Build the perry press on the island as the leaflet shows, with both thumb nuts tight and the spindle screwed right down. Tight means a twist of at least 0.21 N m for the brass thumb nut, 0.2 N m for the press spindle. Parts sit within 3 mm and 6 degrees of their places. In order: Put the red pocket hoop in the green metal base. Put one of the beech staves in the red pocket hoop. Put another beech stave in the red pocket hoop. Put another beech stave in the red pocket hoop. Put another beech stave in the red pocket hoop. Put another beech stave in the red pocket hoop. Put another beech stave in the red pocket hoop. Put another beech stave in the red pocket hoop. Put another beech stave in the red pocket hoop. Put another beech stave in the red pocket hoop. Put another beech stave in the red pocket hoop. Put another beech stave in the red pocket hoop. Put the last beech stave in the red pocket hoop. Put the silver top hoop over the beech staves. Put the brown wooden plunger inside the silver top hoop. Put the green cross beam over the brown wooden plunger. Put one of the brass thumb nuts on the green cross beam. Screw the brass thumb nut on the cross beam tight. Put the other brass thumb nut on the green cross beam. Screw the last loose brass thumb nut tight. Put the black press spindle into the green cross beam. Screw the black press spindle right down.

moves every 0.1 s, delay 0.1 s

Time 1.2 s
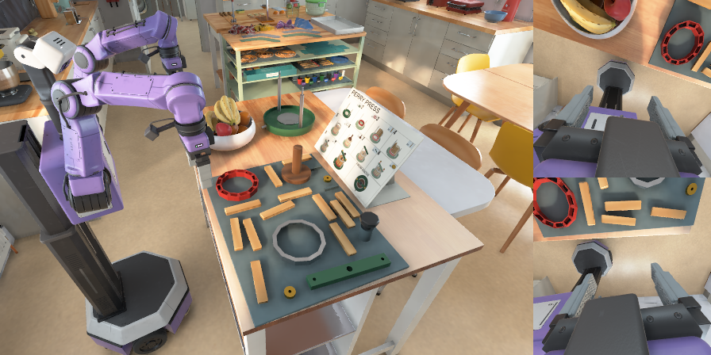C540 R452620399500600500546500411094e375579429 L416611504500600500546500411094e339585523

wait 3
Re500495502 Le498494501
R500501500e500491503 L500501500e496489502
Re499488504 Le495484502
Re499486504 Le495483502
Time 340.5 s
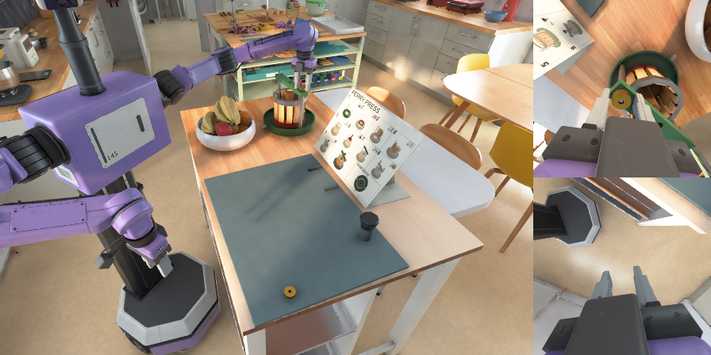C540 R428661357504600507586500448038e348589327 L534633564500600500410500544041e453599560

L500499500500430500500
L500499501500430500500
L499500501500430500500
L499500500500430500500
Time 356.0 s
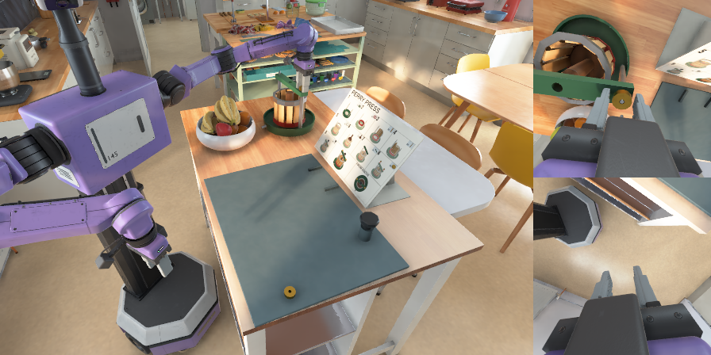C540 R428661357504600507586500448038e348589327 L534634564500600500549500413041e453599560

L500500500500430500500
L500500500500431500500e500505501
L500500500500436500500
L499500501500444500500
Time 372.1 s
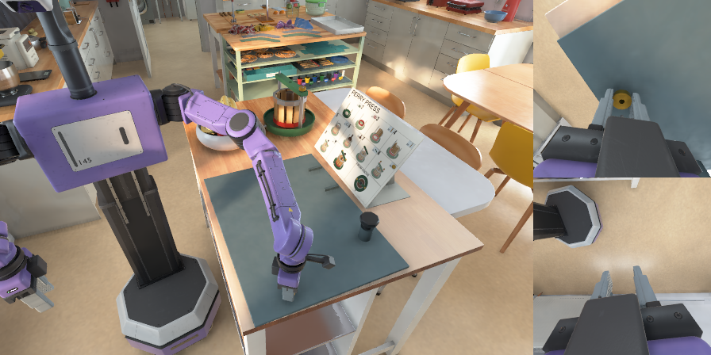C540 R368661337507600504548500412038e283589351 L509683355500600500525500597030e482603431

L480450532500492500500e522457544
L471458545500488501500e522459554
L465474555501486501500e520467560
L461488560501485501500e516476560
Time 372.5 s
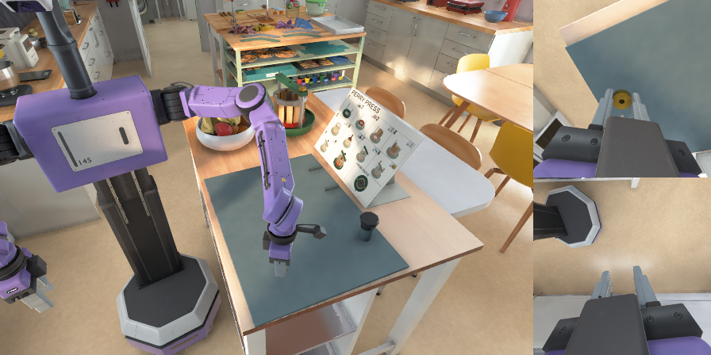C540 R368661337507600504548500412038e283589351 L503670365501600499516501599030e487592442

L460497561501484501500e513486559
L460500561501484501500
L461500559501485501500
L463500556501486501500
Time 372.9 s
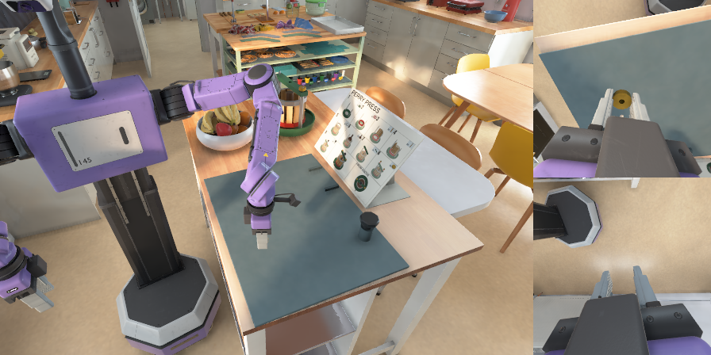C540 R368661337507600504548500412038e283589351 L490668385501600499498501600030e492586463

L469500546501488501500
L478500533501491501500
L487501519
hold
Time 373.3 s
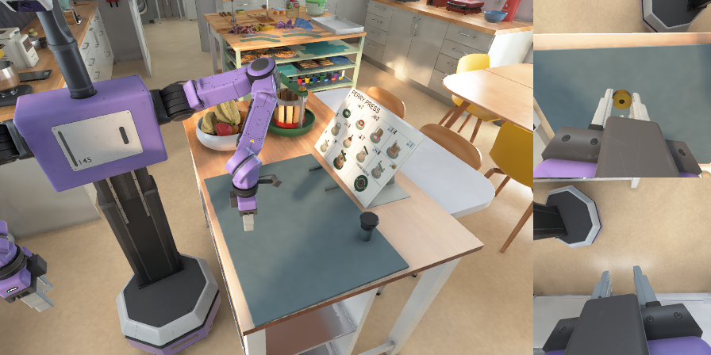C540 R368661338507600503548500412038e283589351 L480668400501600499485501599030e493586478

hold
hold
hold
B499500500
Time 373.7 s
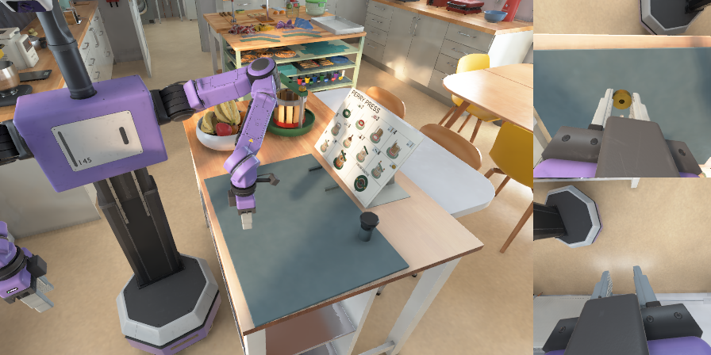C540 R368661337507600504548500412038e283589351 L479668401500600500484500599030e493586479

B491500503
B477500509
B461499516
B450499521
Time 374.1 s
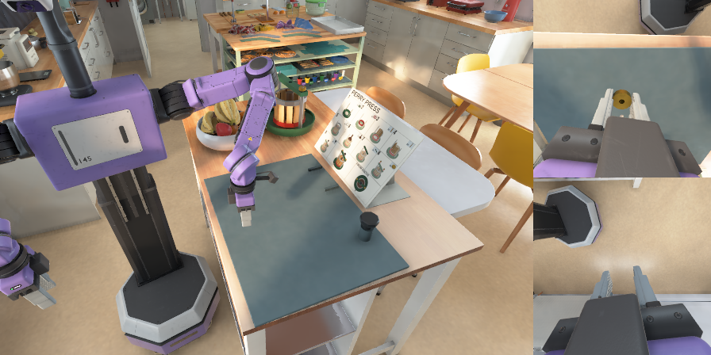C540 R368662341507600504550500413038e282589354 L478669406500600501482499598030e491586484

B443499522
R499498503 L499498503 B443499522
B448499521
B460499516
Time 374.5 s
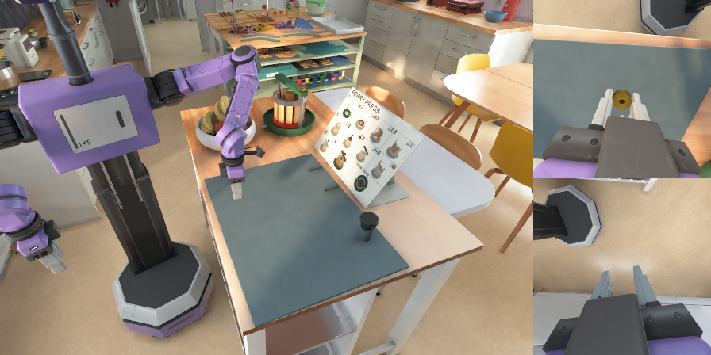C540 R363661364507600504555499417038e278589368 L469668436500600499476501597030e478586511

B475500509
R501502497 B491500505
B499500512
B501500528
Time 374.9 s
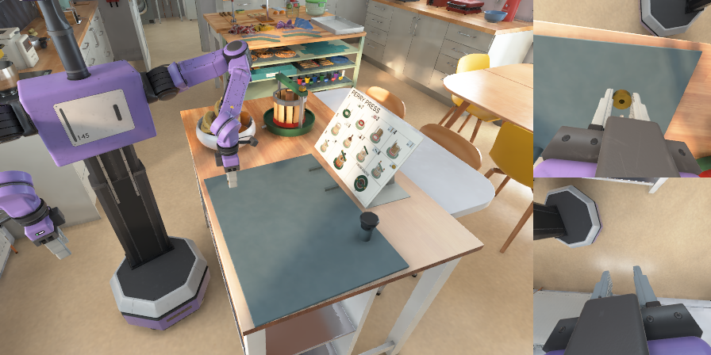C540 R361661371507600504557499418038e275589376 L465668447500600499474501596030e471586525

R502501499 B500500546
L500499504 B500500559
B500500568
R501499502 L500499503500499500500 B500500573
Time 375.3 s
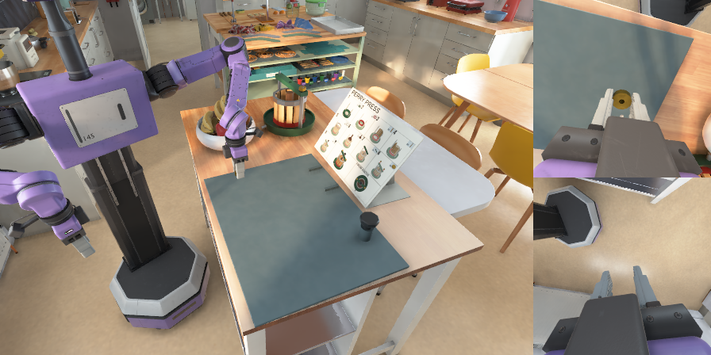C540 R377661374506600505568500427038e289589369 L470668463500600500461500592030e466586539

B500500573
L500500499 B500500569
B500500561
B500500550
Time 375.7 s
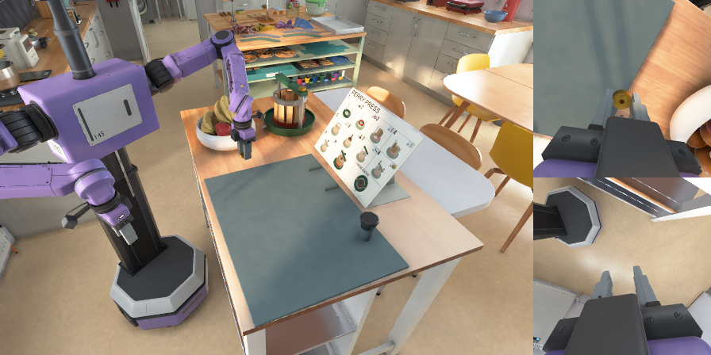C540 R401661384505600506581500442038e315589361 L473668490500600500442500582030e454586564

L499499500 B500500535
R499500499 B500500518
L499499497
R498500497
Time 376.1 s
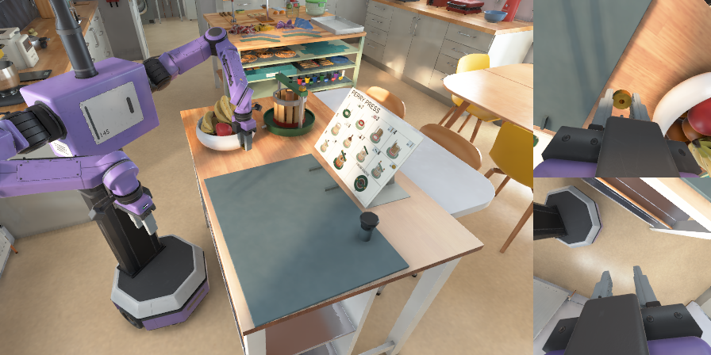C540 R410661390504600506586500449038e330589359 L473668502500600500435500576030e445586576

L500500498500501500500
hold
hold
hold
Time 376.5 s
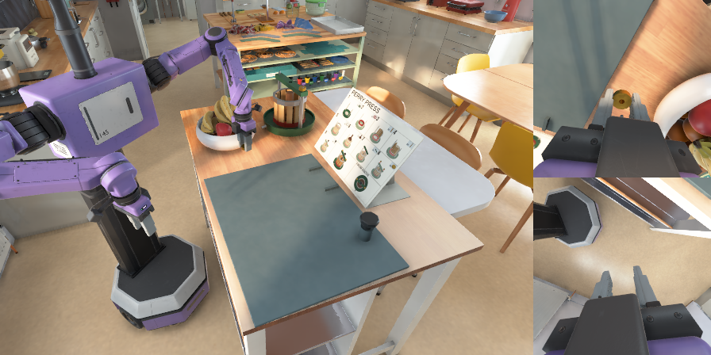C540 R409661390504600507586500449038e329589359 L473668501500600500436500577030e445586576

hold
hold
L502492507
L505483516
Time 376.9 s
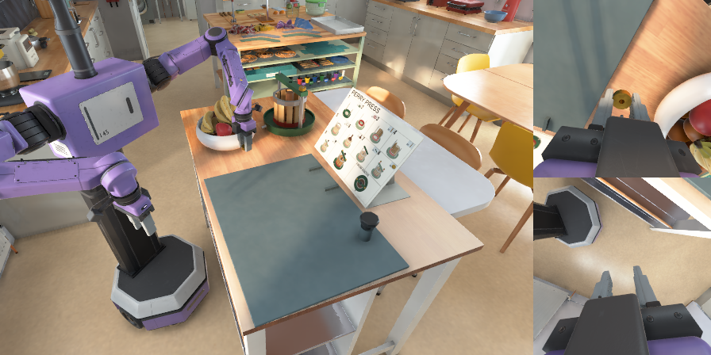C540 R409661389504600507586500449038e329589359 L473668501500600500436500577030e445586576

L509469530
L512459540
L513452546
L514449549
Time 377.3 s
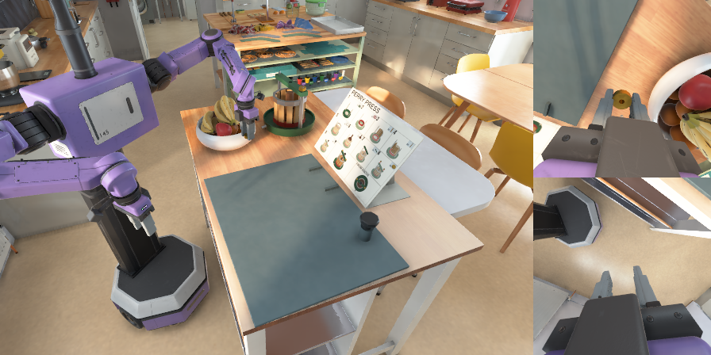C540 R409661390504600507586500449038e329589359 L476658511501600499436501577030e440590584

L515449549
L515448550
L516449551
L516450552
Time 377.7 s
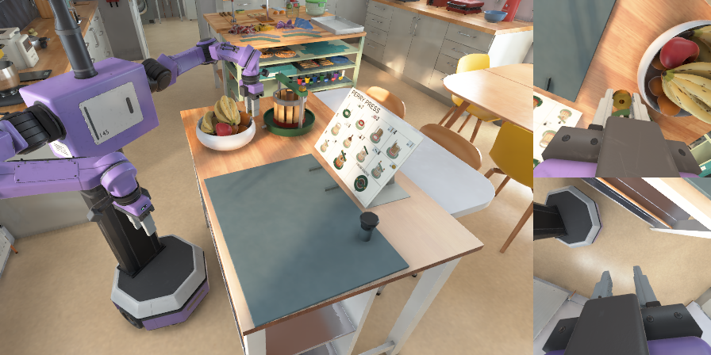C540 R409661390504600507586500449038e329589359 L481640527501600499436501577030e432600593

Re499500500 L517455556e493510505
L519462560e494507505
L520476564e492507506
Re501498501 L521487566e491508506
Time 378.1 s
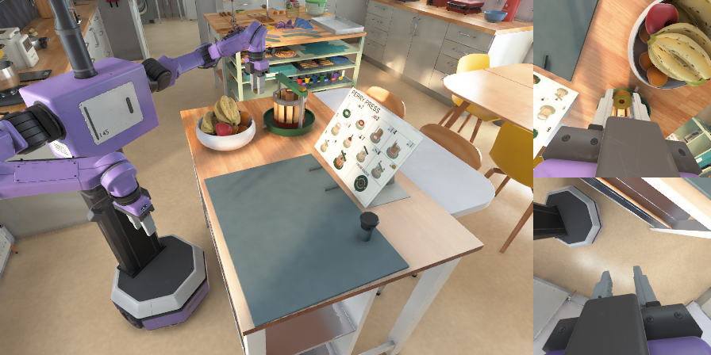C540 R409661389504600507586500449038e329589359 L487626546500600499436501577030e429606595

L521496567e491507506
L521499568e492504506
L521499568e494500504
L520499568e497497503
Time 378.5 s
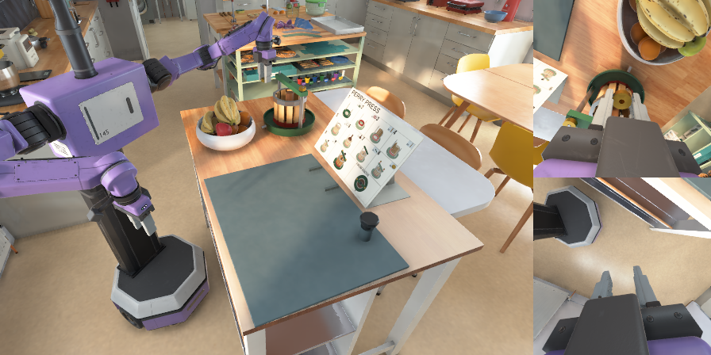C540 R409661390504600507586500449038e329588359 L494624568500600499436501577030e426608597

L520500568
L520500567
L520500566
L519499563
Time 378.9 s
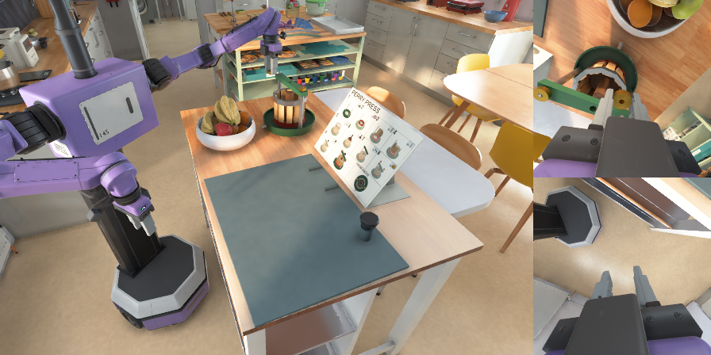C540 R409661390504600507586500449038e329588359 L501624590500600499436501577030e426607597

L515500552
L511501539
L507503522
L503506511
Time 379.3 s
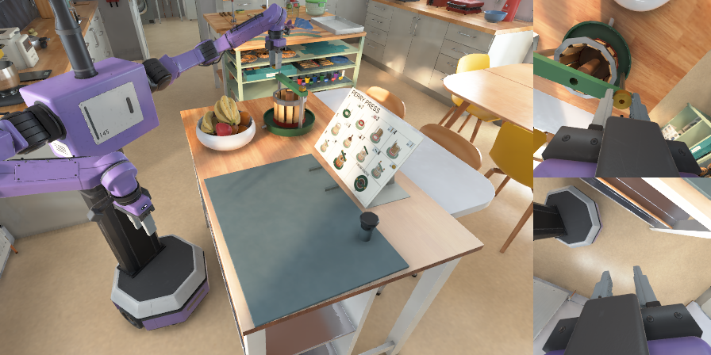C540 R409661390504600507586500449038e329588359 L506624607500600499436501577030e429602595

hold
hold
hold
hold
L505501503
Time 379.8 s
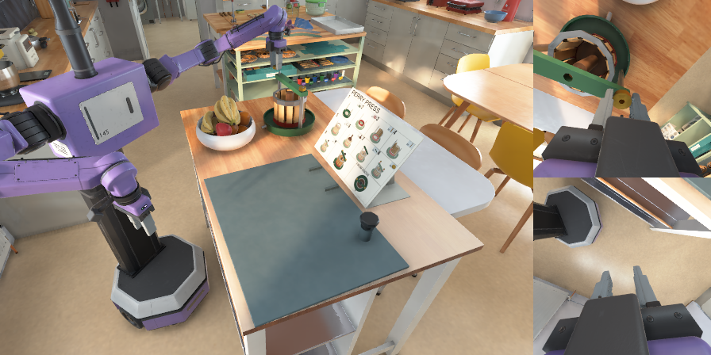C540 R409661390504600507586500449038e329588359 L507626609500600500436500577030e430602595

L509502506
L513504510
L513505511
L509507508
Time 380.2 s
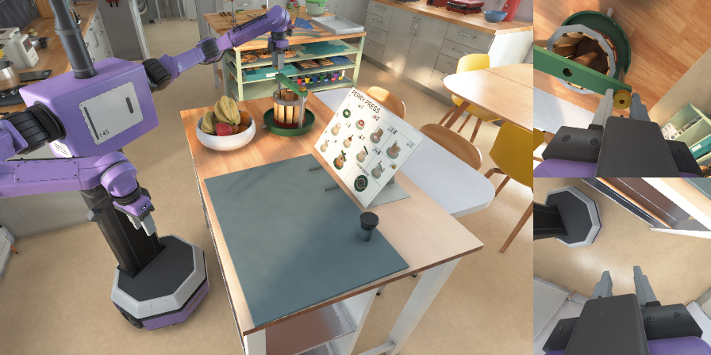C540 R409661390504600507586500449038e329588359 L510627611500600500436500577030e432600593

L505506504
L501505501
hold
hold
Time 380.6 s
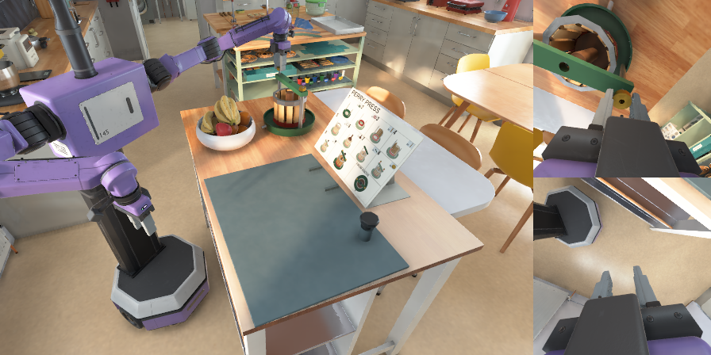C540 R409661390504600507586500449038e329588359 L511629612500600500436500577030e434598591

hold
L500499500500500501500
L499500500
L499501501
L499503501
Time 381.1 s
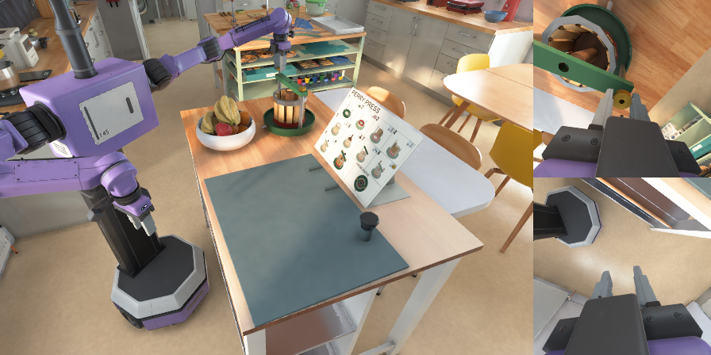C540 R409661390504600507586500449038e329588359 L511629612500600500436500577030e434598591

L500505500
L500507500
L500507500
L500507500
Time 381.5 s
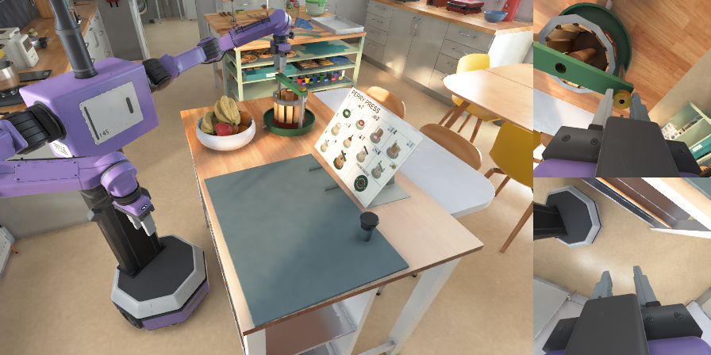C540 R409661390504600507586500449038e329588359 L511631612499600500436499577030e433599592

L499506500
hold
hold
L500499500
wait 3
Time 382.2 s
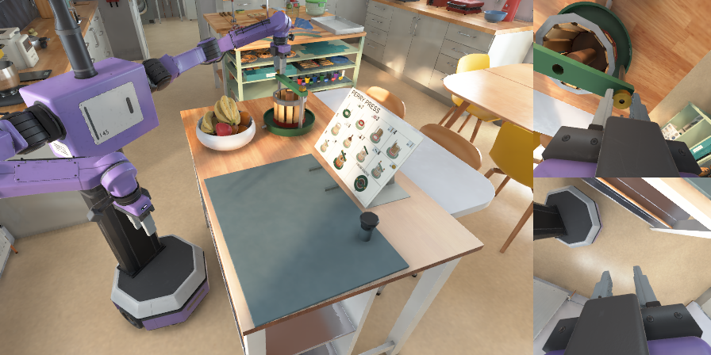C540 R409661390504600507586500449038e329588359 L511633612499600500436500577030e433599592

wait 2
L500499500500513500500
L500500500500526500500
L500500500500539500500
L500500500500546500500
